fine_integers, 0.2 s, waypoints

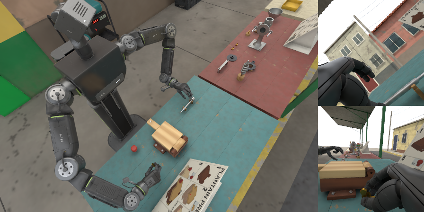R 524 -149 72, -43 59 -68, 53 78 34, 7, tips 14 28 104, 20 48 105, 5 48 105, -9 36 47, -18 35 42. L 418 317 65, 77 -5 -64, -64 3 -77, 50, tips 13 -8 104, 20 -70 105, 5 -71 105, -8 -34 56, -18 -33 50. Base. Camera 721 -224 923, -40 37 -84, 77 63 -9
52426,-14854,7169,-5556,-23712,-6920,703,1357,2827,10446,2005,4755,10521,508,4825,10547,-871,3595,4722,-1840,3499,4238,41812,31666,6506,-16566,17537,-8315,5013,1257,-778,10447,1982,-7025,10539,518,-7077,10498,-845,-3403,5551,-1820,-3283,5010,0,0,0

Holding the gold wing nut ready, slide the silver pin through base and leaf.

53219,-13217,7148,-8181,-20615,-8376,0,1546,3851,10135,1863,4139,10287,486,4306,10324,-900,3531,4713,-1808,3501,4227,41809,31661,6502,-16566,17532,-8323,5024,1266,-762,10446,1984,-7037,10540,516,-7017,10504,-849,-3402,5569,-1802,-3285,5021,-5,-13,-1
